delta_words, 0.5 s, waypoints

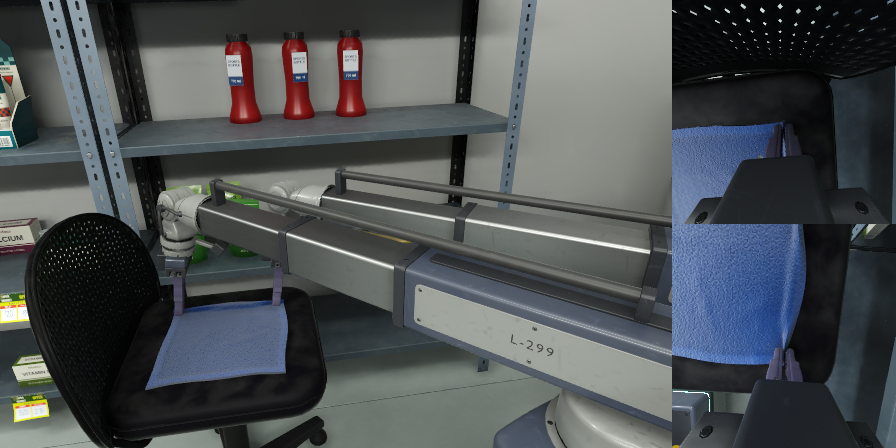R -148 539 831, -16 99 -3, -12 1 99, 4. L -354 539 805, -15 99 -2, -13 1 99, 4. Camera 1028, -1 40 92, 100 3 0

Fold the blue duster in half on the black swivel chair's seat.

R right 3 up 14 near 6 tipnear 1 tipleft 13 close 3 L right 4 up 13 near 7 tipaway 2 cw 1 tipleft 13 close 4
